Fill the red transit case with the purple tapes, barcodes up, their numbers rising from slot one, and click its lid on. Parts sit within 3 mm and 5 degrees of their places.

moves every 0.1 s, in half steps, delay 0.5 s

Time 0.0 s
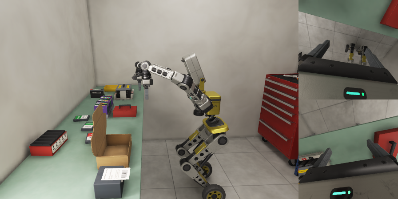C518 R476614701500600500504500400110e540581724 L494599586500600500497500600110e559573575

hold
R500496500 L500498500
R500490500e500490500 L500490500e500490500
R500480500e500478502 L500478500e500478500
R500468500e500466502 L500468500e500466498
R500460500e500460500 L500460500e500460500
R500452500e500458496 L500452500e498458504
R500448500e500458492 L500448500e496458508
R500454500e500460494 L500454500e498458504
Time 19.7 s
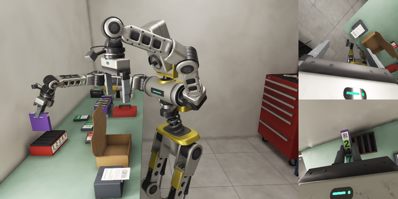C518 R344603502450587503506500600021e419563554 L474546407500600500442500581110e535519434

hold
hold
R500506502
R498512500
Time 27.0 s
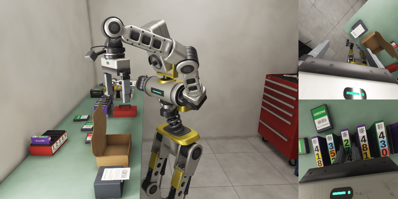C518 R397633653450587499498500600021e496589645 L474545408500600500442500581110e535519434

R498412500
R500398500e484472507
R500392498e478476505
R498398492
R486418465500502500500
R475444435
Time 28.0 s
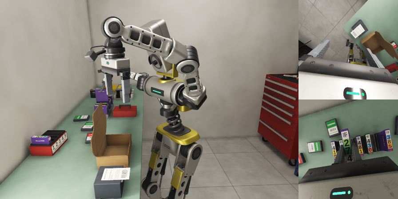C518 R396600650450587499498500600022e490580647 L474545408500600500442500581110e535519434

R463498402e439486489
R463498402498502500500e437486487
R463500400e431488479
R463500402
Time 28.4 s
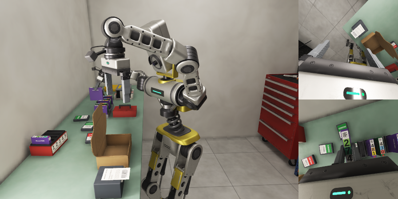C518 R388596629450587500499500600022e480577647 L474545408500600500442500581110e535519434

R463496402500502502500
R466500403
R463498402
R463498402
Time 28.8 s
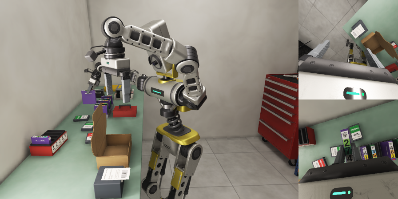C518 R380597608451587500501500600022e465574643 L474545408500600500442500581110e535519434

R463498402500502500500
R466498403
R463498402
R463498402500502502500
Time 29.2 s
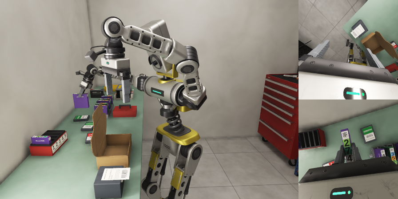C518 R372597586450587501502500600022e448571634 L474545408500600500442500581110e535519434

R465498401
R465498401e454486416
R464500404500502500500
R464496404
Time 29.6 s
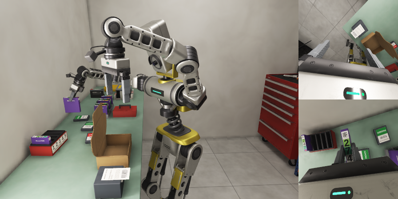C518 R364596564450587502503500600022e432569619 L474545408500600500442500581110e535519434

R463498402
R463500402
R463502402500502502500
R466510407
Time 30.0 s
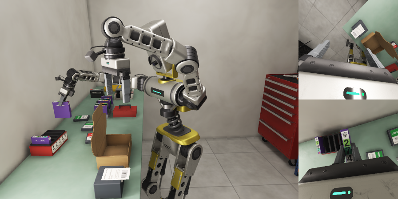C518 R356597542450587503504500600022e421567600 L474545408500600500442500581110e535519434

R475540429
R484572457
R491576482498500500500
R496560498
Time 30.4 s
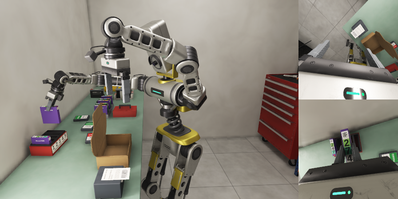C518 R348597520451587503506499600022e416565576 L474545408500600500442500581110e535519434

R500532502
R500510502
hold
hold
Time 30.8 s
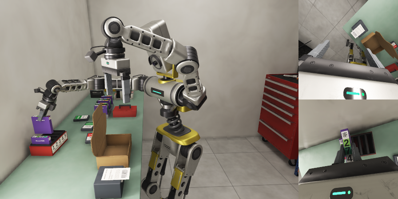C518 R344610509450587503506500600022e416570563 L474545408500600500442500581110e535519434

hold
hold
R502498500
hold
hold
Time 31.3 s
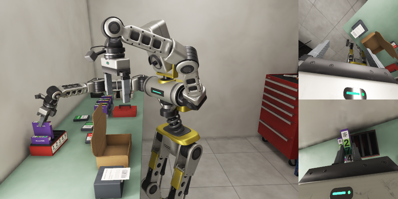C518 R344614510450587503506500600022e416572564 L474545408500600500442500581110e535519434

hold
R502504500
R502512500
R502516500
R500520500
R500534500
R500546500
R502566500
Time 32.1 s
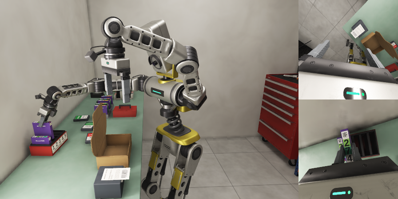C518 R344615510450587503506500600022e416573564 L474545408500600500442500581110e535519434

R500578500
R500578500
R500570500
R500548500
